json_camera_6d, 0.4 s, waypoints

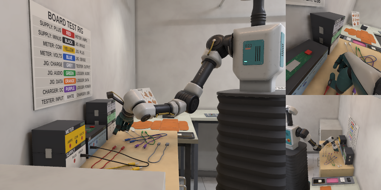R -132 181 1105, -43 90 9, 2 -8 100, 6, tips 17 32 107, 18 63 108, 7 44 74, -10 40 66, -21 40 59. Base. Camera 1198, -1 -100 -8
{"arm": {"position": [-0.132, 0.181, 1.105], "rotation": [-0.902, -0.430, -0.019, 0.019, -0.085, 0.996], "gripper": 0.006, "thumb": [0.017, 0.032, 0.107], "index": [0.018, 0.063, 0.108], "middle": [0.007, 0.044, 0.074], "ring": [-0.010, 0.040, 0.066], "little": [-0.021, 0.040, 0.059]}, "base": [0.000, 0.000, 0.000]}

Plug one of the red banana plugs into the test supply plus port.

{"arm": {"position": [-0.099, 0.184, 1.099], "rotation": [-0.825, -0.405, -0.394, -0.399, -0.076, 0.914], "gripper": 0.006, "thumb": [0.018, 0.032, 0.107], "index": [0.017, 0.063, 0.108], "middle": [0.007, 0.044, 0.074], "ring": [-0.010, 0.040, 0.066], "little": [-0.022, 0.040, 0.058]}, "base": [0.000, 0.000, 0.000]}
